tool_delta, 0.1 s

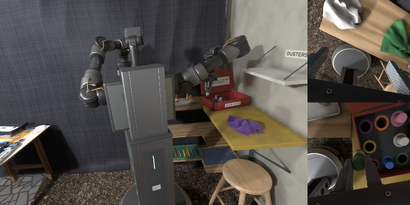R 402 386 1222, -4 99 13, 97 1 22, 21. L -251 253 1335, 0 100 0, 97 0 25, 110. Base. Camera 548, -3 36 93, 100 8 0

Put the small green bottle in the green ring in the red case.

R477548497499499500492 L500500500 B500500500
